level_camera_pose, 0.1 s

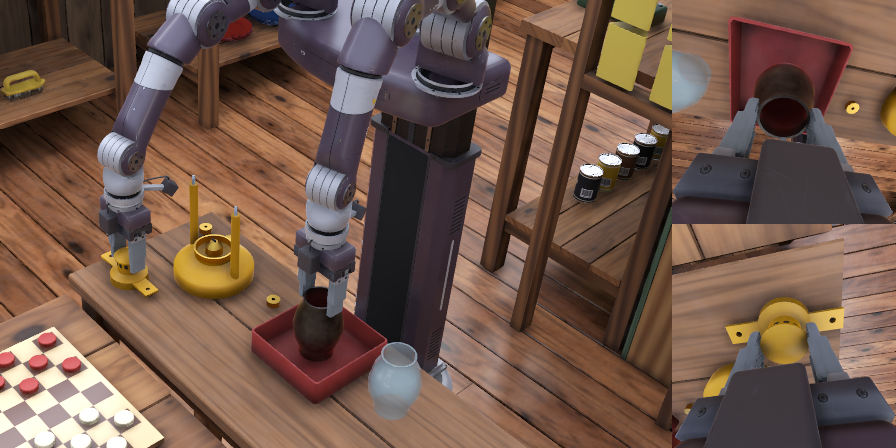R -301 1134 1429, 0 100 -1, -69 1 72, 51. L 54 1048 1244, 0 100 0, -69 0 72, 57. Base. Camera 1983, 4 58 81, 100 -8 0
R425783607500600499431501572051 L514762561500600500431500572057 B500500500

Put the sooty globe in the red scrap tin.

R425784607500600499431500572041 L513765561500600500431500572052
